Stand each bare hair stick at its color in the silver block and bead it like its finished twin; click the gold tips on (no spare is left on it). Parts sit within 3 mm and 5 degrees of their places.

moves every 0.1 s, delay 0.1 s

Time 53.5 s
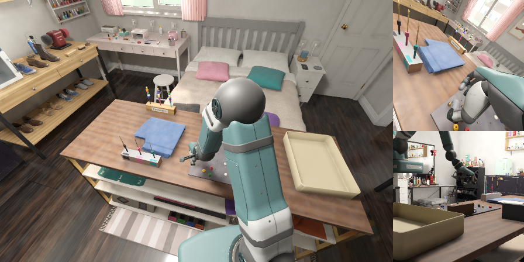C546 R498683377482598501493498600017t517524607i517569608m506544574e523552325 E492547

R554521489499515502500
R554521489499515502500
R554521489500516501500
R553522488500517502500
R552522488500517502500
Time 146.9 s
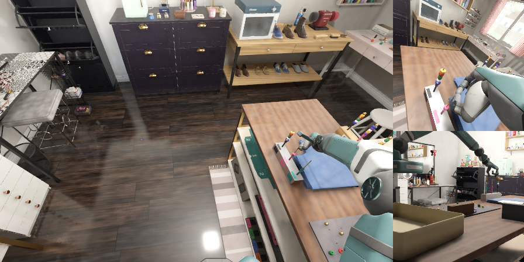C549 R602666386480597517561499579000t518538606i519551608m506545563e579568287 E550550

E339491
E351492
E369493
E394494
E425496
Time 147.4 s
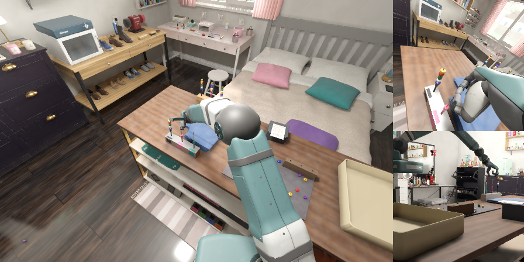C546 R456667410474597497485499599000t518538606i519551608m506545563e512569325 E504547

E457497
hold
hold
hold
hold
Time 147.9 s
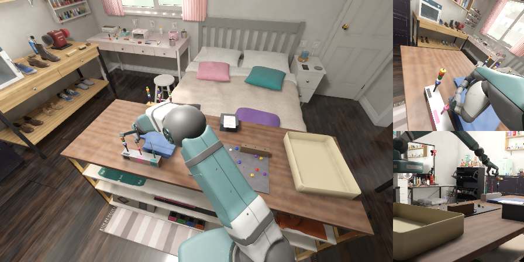C546 R421667398475597492465499594000t518538606i519551608m506545563e492569325 E492547

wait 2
Rt501505498i501496498
Rt500502499i500499499
Rt500499500i500501500
Rt500496500i499503500
R504500506t500493501i499507500m500500501
R504497507t499486500i498517500m500498504
R504487507t499490500m500499507
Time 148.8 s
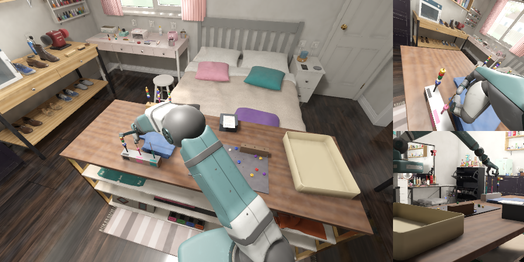C546 R421666398475597492465499594005t517531607i518559608m506544564e493569325 E492547

R506476506m500501507
R518472506500500500500t500498500m500500506
R532474506500501498500m500500505
R544484506500501497500
R551496506500501497500
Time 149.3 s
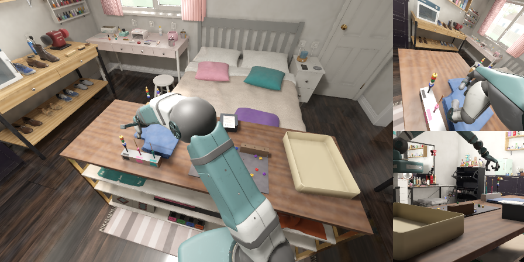C546 R431654398478597493467499594016t517525606i517569608m506543573e500559321 E492547

R554502506500502497500
R555503505500502496500
R555502505501502496500
R555502505501502496500
R555503505500503496500
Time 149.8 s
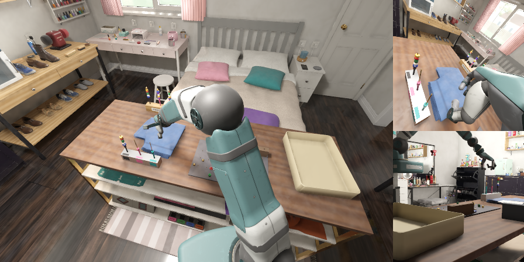C546 R456654398483599496471499596016t517525606i517569608m506543574e509552319 E492547

R555503505500503496500
R555502505500503496500
R555502504501504496500
R556502504501504496500
R555502504500504496500
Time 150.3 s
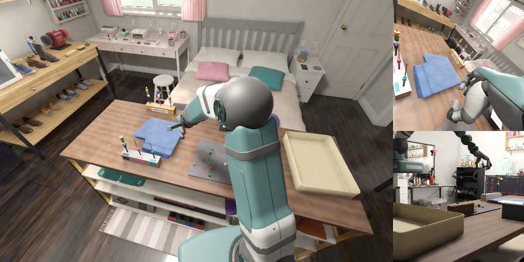C546 R486654398491600499478499597016t517525606i517569608m506543574e522545315 E492547

R554502503500505496500
R554502503500505496500
R553503503500505496500
R550502503500504496500
R540502503500503496500
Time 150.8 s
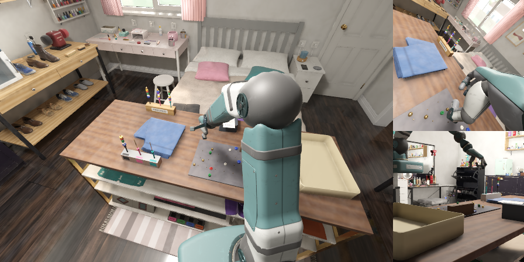C546 R513655398498600500487500599016t517525606i517569608m506543574e531543313 E492547

R529502502500503497500
R516502502
hold
R501501503
hold
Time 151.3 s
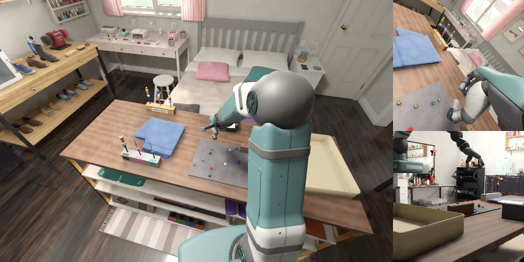C546 R521655398500600500489500599016t517525606i517569608m506543574e534542313 E492547

hold
hold
R499501501
R498501499500500500500
R497501498
R497501499
